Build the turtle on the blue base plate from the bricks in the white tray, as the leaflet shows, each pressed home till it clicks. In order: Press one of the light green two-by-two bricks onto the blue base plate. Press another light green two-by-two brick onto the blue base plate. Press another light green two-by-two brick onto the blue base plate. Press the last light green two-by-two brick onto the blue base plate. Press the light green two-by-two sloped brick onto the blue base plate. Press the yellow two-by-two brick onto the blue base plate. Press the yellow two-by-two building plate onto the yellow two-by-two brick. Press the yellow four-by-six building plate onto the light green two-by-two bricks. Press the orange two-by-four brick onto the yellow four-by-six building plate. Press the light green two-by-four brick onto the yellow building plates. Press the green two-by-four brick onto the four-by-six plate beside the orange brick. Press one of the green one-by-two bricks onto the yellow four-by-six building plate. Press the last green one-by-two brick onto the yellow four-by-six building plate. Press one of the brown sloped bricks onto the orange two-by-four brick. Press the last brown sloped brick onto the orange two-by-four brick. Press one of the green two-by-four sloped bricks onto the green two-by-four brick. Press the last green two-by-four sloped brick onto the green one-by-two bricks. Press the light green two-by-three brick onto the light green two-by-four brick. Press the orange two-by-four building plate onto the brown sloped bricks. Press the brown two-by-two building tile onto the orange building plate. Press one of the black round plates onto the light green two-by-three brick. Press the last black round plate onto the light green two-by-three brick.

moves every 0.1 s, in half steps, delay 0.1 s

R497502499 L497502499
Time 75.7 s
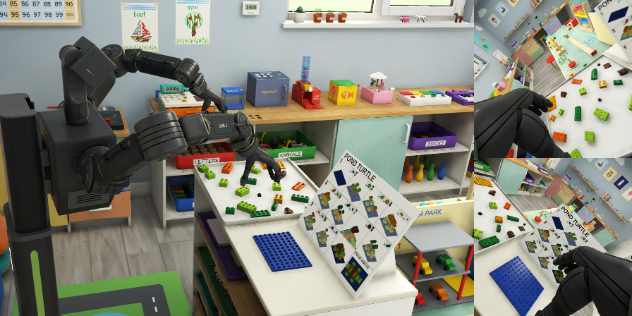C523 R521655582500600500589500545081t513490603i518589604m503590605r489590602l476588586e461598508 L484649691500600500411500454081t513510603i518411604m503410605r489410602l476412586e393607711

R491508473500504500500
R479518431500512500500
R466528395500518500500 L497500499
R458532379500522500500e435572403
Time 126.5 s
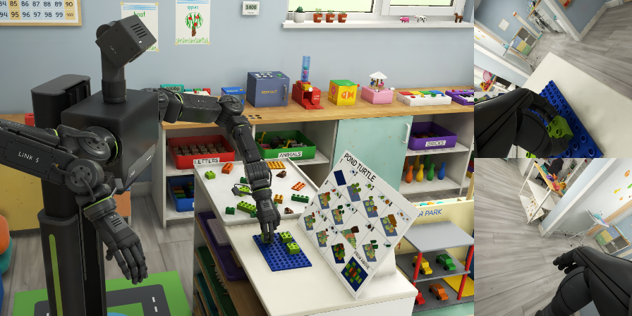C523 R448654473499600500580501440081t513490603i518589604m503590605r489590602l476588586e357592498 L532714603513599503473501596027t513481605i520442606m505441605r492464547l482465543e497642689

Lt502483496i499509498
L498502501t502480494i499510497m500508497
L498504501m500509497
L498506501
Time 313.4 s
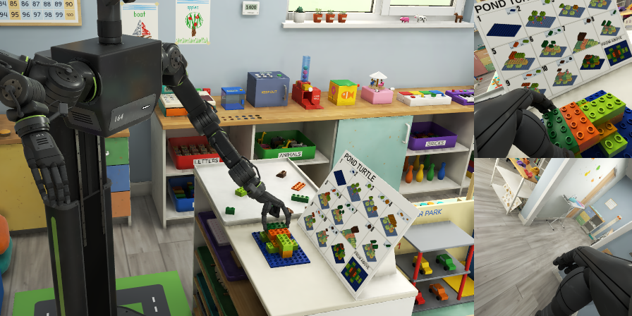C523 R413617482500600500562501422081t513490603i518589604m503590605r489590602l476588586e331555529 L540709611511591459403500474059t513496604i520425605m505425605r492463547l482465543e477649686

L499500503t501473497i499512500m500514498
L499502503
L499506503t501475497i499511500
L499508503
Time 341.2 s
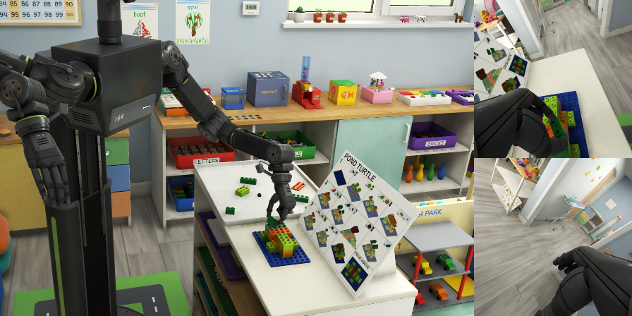C523 R413617482500600500562500422081t513490603i518589604m503590605r489590602l476588586e331555529 L538698601463593503441474576016t513480604i513440605m505462553r491465547l482465543e486649672

L557506475503546501500e576450437
L556508477503544501500e570450428
L550516480504540500500t502488498r500499500e557456423
L541522483504534498500
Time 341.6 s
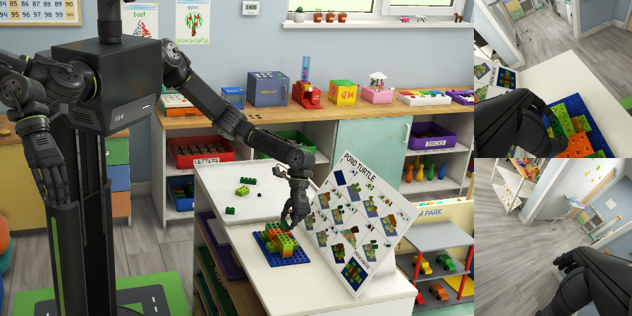C523 R413617482500600500562501422081t513490603i518589604m503590605r489590602l476588586e331555529 L547699597464592514464472589016t513480604i513440605m505462553r491465547l482465543e499642661

L524520490502522499500
L512512497
hold
hold
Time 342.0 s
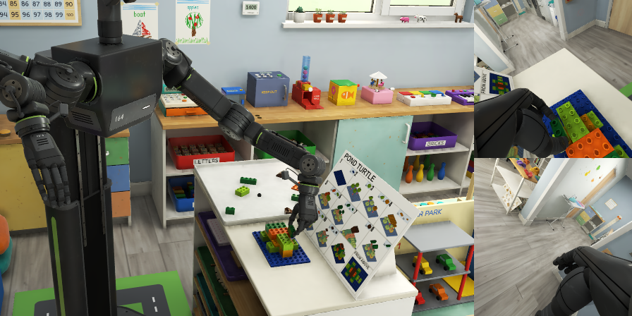C523 R413617482499600500562501422081t513490603i518589604m503590605r489590602l476588586e331555529 L552702595466592520475471592016t514480605i513440605m505462553r491464547l482465543e504637650

hold
hold
L498512501501502497500
L498522501
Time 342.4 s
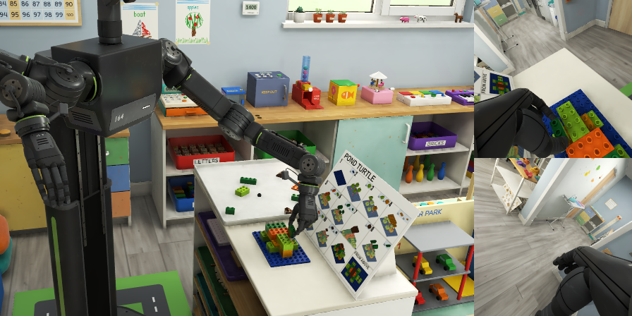C523 R413617482500600500562501422081t513490603i518589604m503590605r489590602l476588586e331555529 L552702596466592520475471592016t514480605i513440605m505462553r491464547l482465543e504637650

L499528503
L499528503499502498500
L497522503
L495514504499502498500
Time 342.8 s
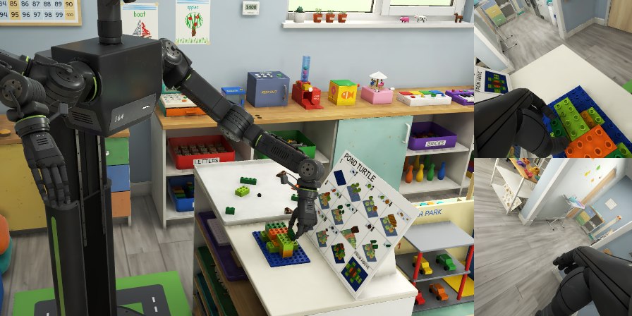C523 R413617482500600500562501422081t513490603i518589604m503590605r489590602l476588586e331555529 L552706596467592520476471593016t514480605i513440605m505462553r491464547l482465543e504638648

L495508504
L497506503
L498506501
L500506500
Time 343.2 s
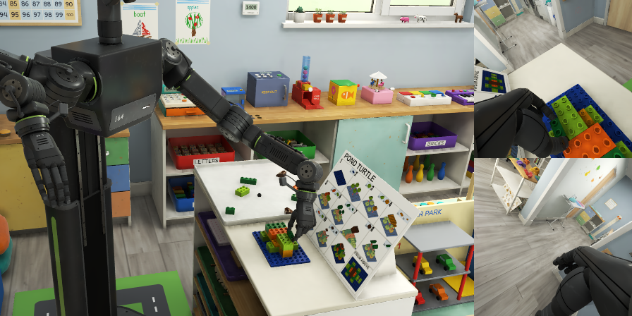C523 R413617482500600500562501422081t513490603i518589604m503590605r489590602l476588586e331555529 L551707596468593521476471593016t514480605i513440605m505462553r491464547l482465543e503638648

L501508502
hold
hold
L499504503
hold
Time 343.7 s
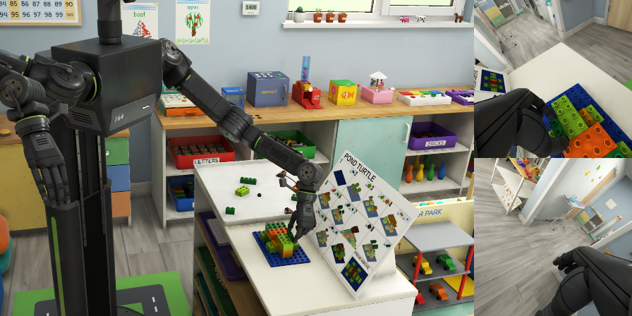C523 R413617482500600500562501422081t513490603i518589604m503590605r489590602l476588586e331555529 L551708596468593521476471593016t514480605i513441605m505462553r491464547l482465543e503638647

Lt500488497
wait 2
Lt500494499i501506499
Lt500500501i500501500
Lt500501500i500499500
Lt500502500i500498500
L499504503t500503500i500498500
Lt500504500i500498500
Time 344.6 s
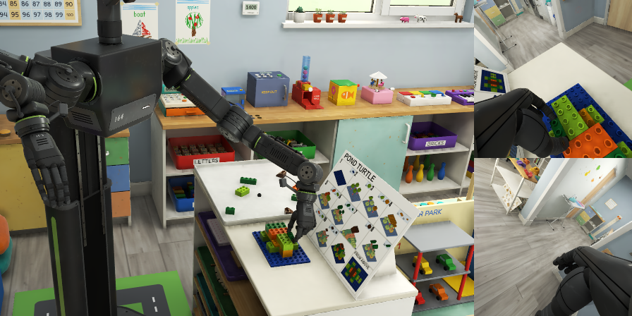C523 R413617482500600500562501422081t513490603i518589604m503590605r489590602l476588586e331555529 L551708596468593521476471593017t514480605i513439605m505462553r491464547l482465543e503638647

hold
Lt500504500i500501500
Li500501500
Lt499503500
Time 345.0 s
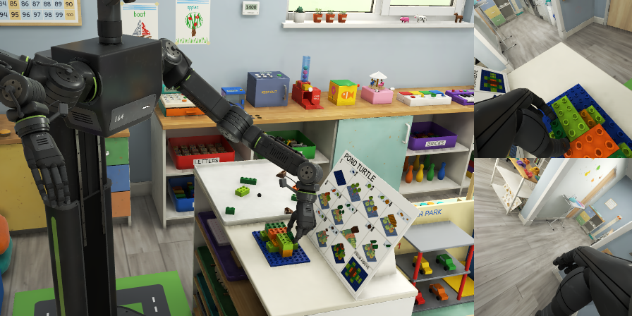C523 R413617482500600500562501422081t513490603i518589604m503590605r489590602l476588586e331555529 L551708596468592521476471593020t514483605i513437605m505462553r491464547l482465543e503638647

hold
L499500503
L499494503
L499486503
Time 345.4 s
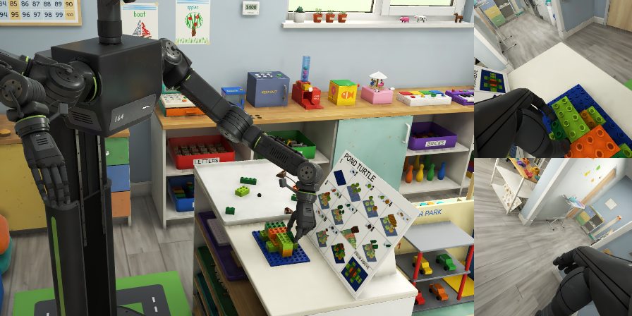C523 R413617482500600500562501422081t513490603i518589604m503590605r489590602l476588586e331555529 L551708596468593521476471593022t514484604i513438605m505462553r491464547l482465543e503638647

L500482500496500495500
L500486496491502482500t500501500m500501503r500501502l500500501
L499490492485504474500i500499500m500500505r500502503l500501504
L498494490482504466500t499500500m500500505r500502505l500501503
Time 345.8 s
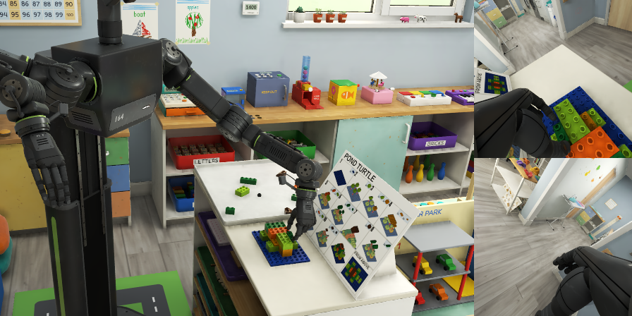C523 R413617482500600500562501422081t513490603i518589604m503590605r489590602l476588586e331555529 L551706596471594519475474593023t513486605i513438605m505463553r491464548l482465543e503639651

L498494484481504464500t499499500m500500505r500500504l501501505
L498494479481504464500m500501504r500500502
L500494478484502472500m500501504r500500502l501501503
Li499500500
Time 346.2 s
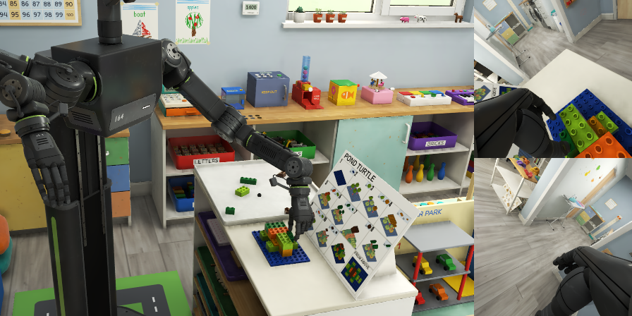C523 R413617482500600500562501422081t513490603i518589604m503590605r489590602l476588586e331555529 L552704593491599510474488596022t513485604i513437605m505463560r491466552l482467548e498643659

Lr500500502l500500501
hold
hold
L500504504497500499500r500500501
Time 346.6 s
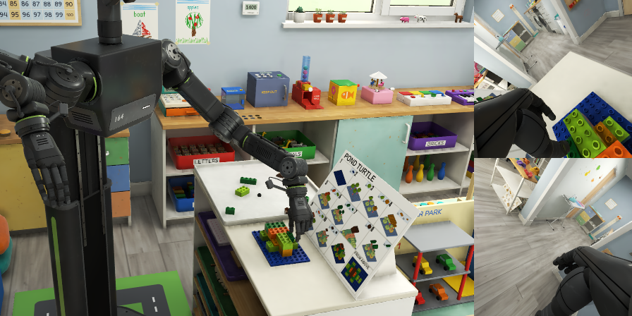C523 R413617482500600500562501422081t513490603i518589604m503590605r489590602l476588586e331555529 L552704591498600506474494596022t513485604i512437605m505464562r492466555l482467550e497644661

L499506507
L499508507
L498508505
L498508505
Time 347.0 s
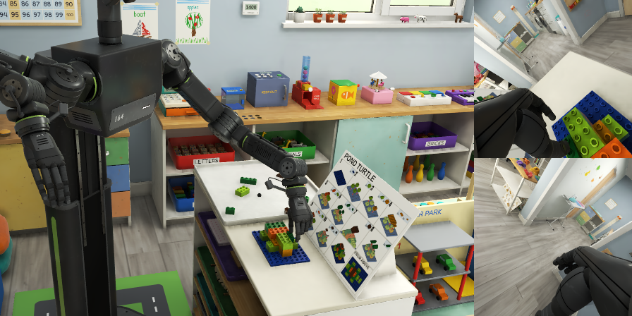C523 R413617482500600500562501422081t513490603i518589604m503590605r489590602l476588586e331555529 L552704591499600505474495596022t513485604i512437605m505464562r492466555l482467550e496645661

hold
L498506505
L498504505
L499508507
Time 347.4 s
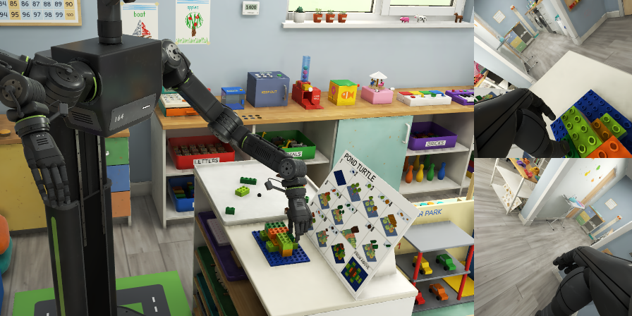C523 R413617482500600500562501422081t513490603i518589604m503590605r489590602l476588586e331555529 L552705592499600505474495596022t513485604i512437605m505464562r492466555l482467550e496645661

L498514505
L498516505t500501500
L497516503
Lt500502500
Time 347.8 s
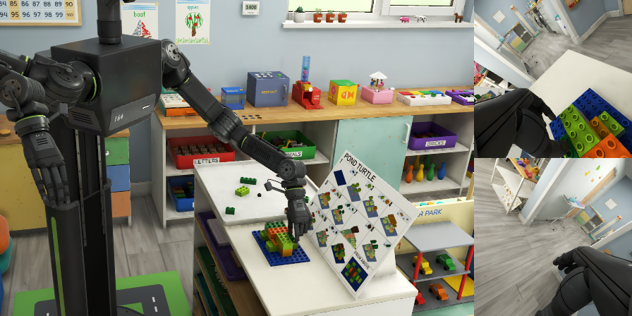C523 R413617482500600500562501422081t513490603i518589604m503590605r489590602l476588586e331555529 L552707592499600505474495596021t512484604i512437605m505464562r492466555l482467550e496645661

hold
L499508503
L499504503t501502501
L499498503
L502490504
L509474505
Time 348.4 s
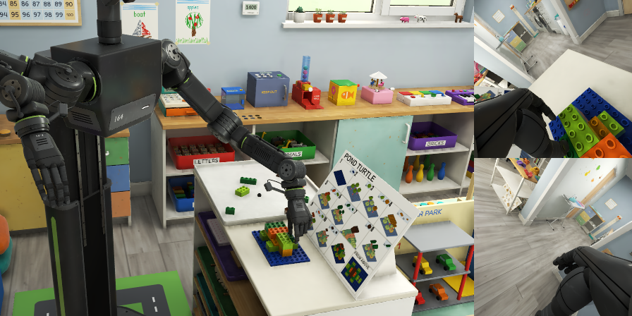C523 R413617482500600500562501422081t513490603i518589604m503590605r489590602l476588586e331555529 L552707592499600505474495596021t512484604i512437605m505464562r492466555l482467550e496645661

L518462508t500502500
L517466506t499500500
Lt500499500
hold
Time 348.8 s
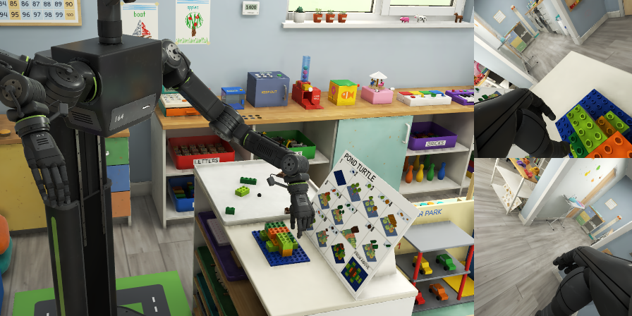C523 R413617482500600500562501422081t513490603i518589604m503590605r489590602l476588586e331555529 L554702593499600505474495596023t513486605i512437605m505464562r492466555l482467550e497643663

hold
hold
L471502509500490500500t500503500i500497500
L440502518500476500500
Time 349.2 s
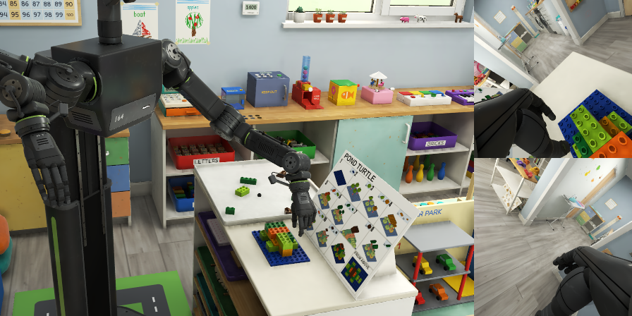C523 R413617482500600500562501422081t513490603i518589604m503590605r489590602l476588586e331555529 L555701593499600505474495596022t513485605i512437605m505464562r492466555l482467550e497643663

L410502528500464500500
L395500534497456499500
L390500542498454501500
L388502550498452501500
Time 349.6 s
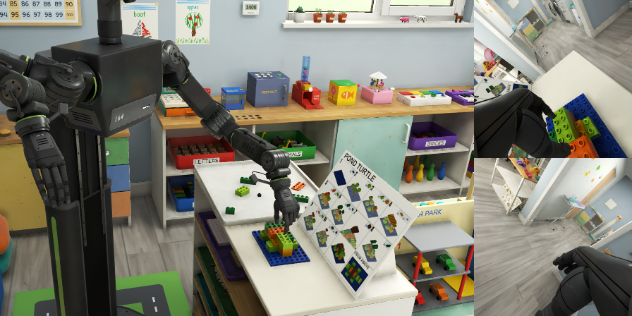C523 R413617482500600500562501422081t513490603i518589604m503590605r489590602l476588586e331555529 L540701598498600504454495589026t513488605i512434605m505464562r492466555l482467550e489647674

L395502560500452500500
L400502568500450500500
L409502580500450500500
L418504589500450500500
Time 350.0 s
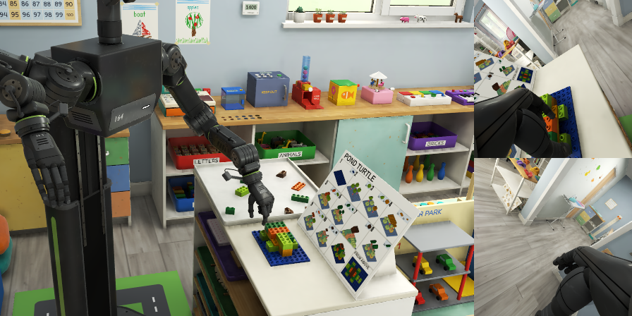C523 R413617482500600500562501422081t513490603i518589604m503590605r489590602l476588586e331555529 L523700608497600503431496573026t513488605i512434605m505464562r492466555l482467550e473650687

L427504597500452500500
L436504604501452502500
L447504610503452501500
L455506613503450501500
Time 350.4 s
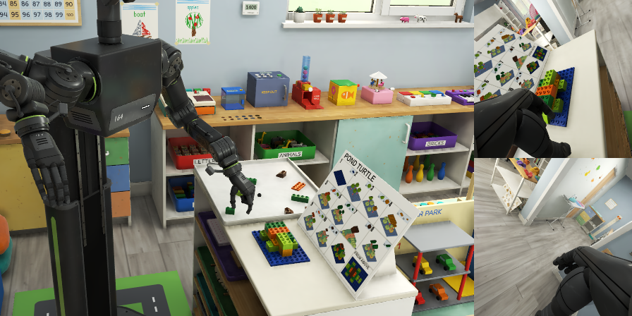C523 R413617482500600500562501422081t513490603i518589604m503590605r489590602l476588586e331555529 L511700624496600501414496551026t513488605i512434605m505464562r492466555l482467550e455648698

L467508615502452499500
L474510612502454499500
L481514598502460499500
L489518580502466499500
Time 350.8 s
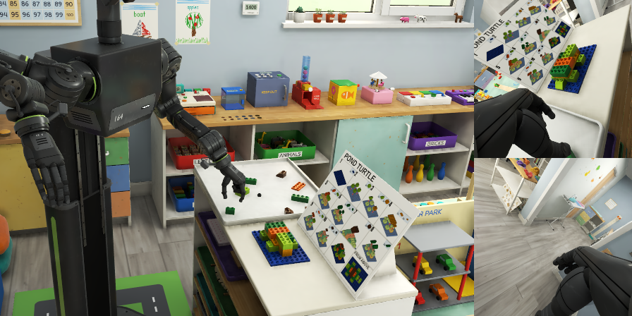C523 R412617482500600500562500422081t513490603i518589604m503590605r489590602l476588586e331555529 L505701642496600500403496525026t513488605i512434605m505464562r492466555l482467550e439641705

L495518552
hold
L499508509503496501500
hold
